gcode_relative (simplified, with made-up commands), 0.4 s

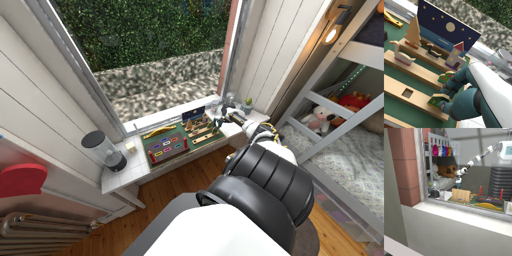R 346 -650 823, 7 20 -98, 94 -35 0, 8, tips 15 35 125, 24 59 126, 6 59 126, -10 41 66, -22 39 60. Base. Head -47 49. Camera 43 -64 1549, 45 -48 -76, -73 -68 0

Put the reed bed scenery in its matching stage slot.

G91 G1 X0.3 Y0.4 Z-20.0 A0.0 B0.0 C0.0 S0.5
M100 (thumb) 0.5 7.9 -2.7
M100 (index) -0.2 -4.7 -1.6
M100 (middle) 0.1 -3.8 -1.7
